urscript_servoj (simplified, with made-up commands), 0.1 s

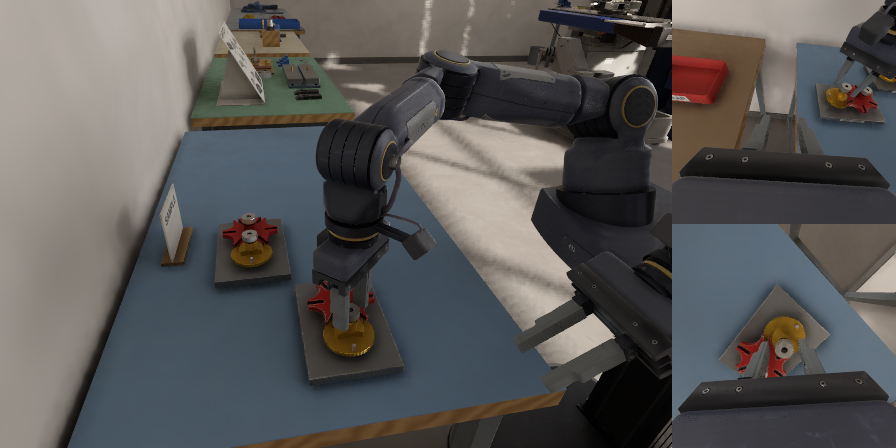R joints 3 80 61 52 103 -88 -86, 616 -19 76, -1 2 -100, 76 65 0, 42. L joints -12 28 -7 138 15 -40 155, 476 160 138, 81 -9 -58, -10 -99 1, 38. Torso joints 511. Camera 759 355 465, -26 -81 -53, -96 29 2
right: servoj([0.0598, 1.3927, 1.0572, 0.9043, 1.8053, -1.5305, -1.5020])
right: rq_move(158)
left: servoj([-0.2143, 0.4802, -0.1281, 2.4092, 0.2554, -0.6994, 2.7138])
left: rq_move(168)
set_torso([0.511])

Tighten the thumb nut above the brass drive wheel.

right: servoj([0.0582, 1.3960, 1.0659, 0.9106, 1.7778, -1.5380, -1.9479])
